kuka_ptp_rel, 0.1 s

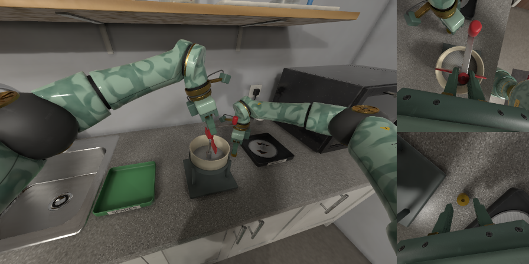R joints 100 44 -105 77 -113 93 -48, 562 -311 50, 0 1 -100, 79 -61 0, 42. L joints 110 -10 -84 56 -104 100 -56, 490 -156 237, -2 -32 -95, -100 4 0, 19. Torso joints 337. Base. Head -15 35. Camera 152 -22 480, 79 -20 -58, -25 -97 0

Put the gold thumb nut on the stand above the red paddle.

L: PTP_REL {A1 -0.32, A2 0.18, A3 -0.07, A4 0.46, A5 -0.12, A6 -0.32, A7 0.32}
L: GRIP(0.1)
